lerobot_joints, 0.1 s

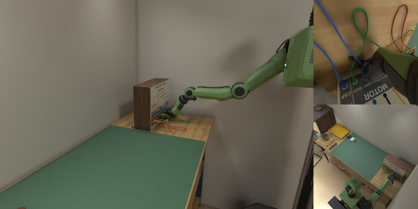R joints 40 -4 48 -48 -132, 744 -151 52, 85 -39 -37, -4 63 -77, 0, tips 12 37 124, 16 56 126, 7 45 63, -10 43 56. Torso joints 745. Base. Camera 292 1032 478, 40 -87 -28, -91 -42 1
{"j1.pos": 40.3, "j2.pos": -4.0, "j3.pos": 48.0, "j4.pos": -47.9, "j5.pos": -132.3, "grip.pos": 0, "thumb_x.pos": 12.5, "thumb_y.pos": 36.8, "thumb_z.pos": 124.3, "index_x.pos": 16.0, "index_y.pos": 56.1, "index_z.pos": 125.7, "middle_x.pos": 6.8, "middle_y.pos": 45.2, "middle_z.pos": 63.0, "ring_x.pos": -9.8, "ring_y.pos": 42.7, "ring_z.pos": 55.7, "t1.pos": 745.2, "forward.pos": 0.0, "left.pos": 0.0, "turn_left.pos": 0.0}

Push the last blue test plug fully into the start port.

{"j1.pos": 42.2, "j2.pos": -4.0, "j3.pos": 44.8, "j4.pos": -46.2, "j5.pos": -132.1, "grip.pos": 0, "thumb_x.pos": 17.5, "thumb_y.pos": 62.7, "thumb_z.pos": 113.4, "index_x.pos": 20.1, "index_y.pos": 32.4, "index_z.pos": 114.6, "middle_x.pos": 6.8, "middle_y.pos": 45.0, "middle_z.pos": 63.5, "ring_x.pos": -9.8, "ring_y.pos": 42.7, "ring_z.pos": 55.6, "t1.pos": 745.2, "forward.pos": 0.1, "left.pos": 0.0, "turn_left.pos": 0.0}
